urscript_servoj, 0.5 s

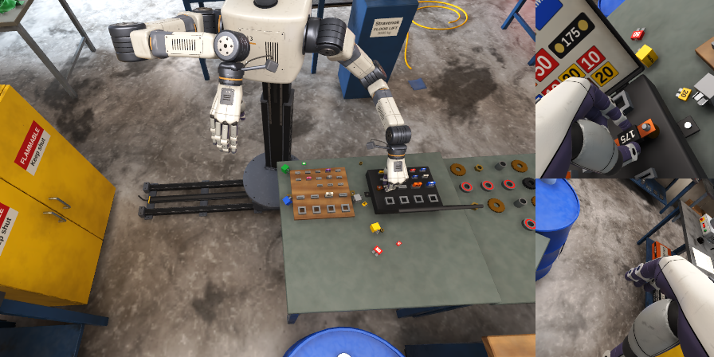R joints 113 18 -84 100 -103 94 -98, 521 19 1380, 0 0 -100, 100 0 0, 96, tips 15 -12 123, 21 106 124, 4 106 125, -13 107 122, -28 104 102. L joints -32 34 34 106 45 -52 -3, 350 549 950, 4 1 -100, -96 -27 -4, 6, tips 15 -32 124, 15 -61 125, 7 -45 63, -10 -42 56, -22 -41 51. Torso joints 892. Base. Camera 1008 240 2019, -48 -14 -86, -22 98 -4
servoj([1.9732, 0.3097, -1.4747, 1.7530, -1.7952, 1.6322, -1.7155]) # right
rq_move(0) # right
set_thumb([0.015, -0.012, 0.123]) # right
set_index([0.021, 0.106, 0.124]) # right
set_middle([0.004, 0.106, 0.125]) # right
set_ring([-0.013, 0.107, 0.122]) # right
set_little([-0.028, 0.104, 0.102]) # right
servoj([-0.5569, 0.5861, 0.5986, 1.8419, 0.7833, -0.9117, -0.0480]) # left
rq_move(240) # left
set_thumb([0.015, -0.032, 0.124]) # left
set_index([0.015, -0.061, 0.125]) # left
set_middle([0.007, -0.045, 0.063]) # left
set_ring([-0.010, -0.042, 0.056]) # left
set_little([-0.022, -0.041, 0.051]) # left
set_torso([0.892])
set_base([0.000, 0.000, 0.0000])

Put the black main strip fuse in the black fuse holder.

servoj([1.9729, 0.3094, -1.4749, 1.7522, -1.7953, 1.6320, -1.7159]) # right
servoj([-0.5540, 0.5841, 0.5926, 1.8340, 0.7807, -0.9042, -0.0514]) # left
rq_move(255) # left
set_thumb([0.016, -0.035, 0.123]) # left
set_index([0.016, -0.057, 0.124]) # left
set_middle([0.006, -0.045, 0.063]) # left
set_ring([-0.011, -0.042, 0.056]) # left
set_little([-0.021, -0.041, 0.052]) # left
set_base([0.000, 0.000, 0.0001])
